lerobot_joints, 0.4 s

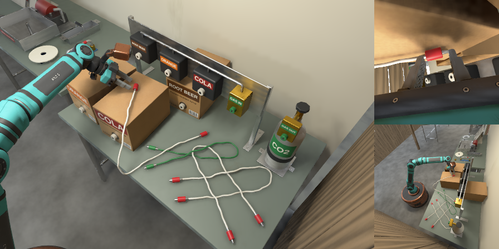R joints -31 22 76 -49 71 85, 885 311 984, 55 -50 -67, 67 74 0, 42. Base. Camera 434 -511 1800, 45 44 -78, 71 -70 1
{"j1.pos": -31.1, "j2.pos": 22.4, "j3.pos": 76.4, "j4.pos": -48.9, "j5.pos": 71.5, "j6.pos": 85.4, "grip.pos": 38, "forward.pos": 0.0, "left.pos": 0.0, "turn_left.pos": 0.0}

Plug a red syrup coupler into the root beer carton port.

{"j1.pos": -31.8, "j2.pos": 20.9, "j3.pos": 76.1, "j4.pos": -48.1, "j5.pos": 70.2, "j6.pos": 81.3, "grip.pos": 38, "forward.pos": 0.0, "left.pos": 0.0, "turn_left.pos": 0.0}
